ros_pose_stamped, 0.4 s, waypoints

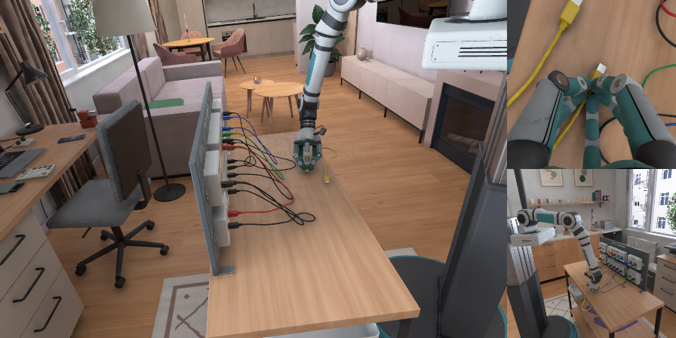R 507 27 819, -19 58 -79, 98 6 -19, 12, tips 0 -14 145, 11 -4 145, 8 11 145, -7 12 145, -13 -5 145. Base. Camera 146 1029 1410, 45 -75 -48, -88 -47 -9
pose: {position: {x: 0.5067, y: 0.0266, z: 0.8194}, orientation: {x: -0.669, y: -0.668, z: -0.147, w: 0.290}}
gripper: {position: 0.0115}
thumb: {thumb_x: 0.0000, thumb_y: -0.0140, thumb_z: 0.1454}
index: {index_x: 0.0107, index_y: -0.0036, index_z: 0.1450}
middle: {middle_x: 0.0078, middle_y: 0.0108, middle_z: 0.1448}
ring: {ring_x: -0.0071, ring_y: 0.0120, ring_z: 0.1451}
little: {little_x: -0.0125, little_y: -0.0054, little_z: 0.1454}
base: {forward: 0.0000, left: 0.0000, turn_left: 0.000}

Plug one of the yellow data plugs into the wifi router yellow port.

pose: {position: {x: 0.5075, y: 0.0266, z: 0.8284}, orientation: {x: -0.669, y: -0.668, z: -0.148, w: 0.290}}
gripper: {position: 0.0082}
thumb: {thumb_x: 0.0000, thumb_y: -0.0135, thumb_z: 0.1447}
index: {index_x: 0.0097, index_y: -0.0031, index_z: 0.1442}
middle: {middle_x: 0.0065, middle_y: 0.0093, middle_z: 0.1438}
ring: {ring_x: -0.0067, ring_y: 0.0098, ring_z: 0.1439}
little: {little_x: -0.0094, little_y: -0.0035, little_z: 0.1444}
base: {forward: 0.0000, left: -0.0001, turn_left: 0.000}
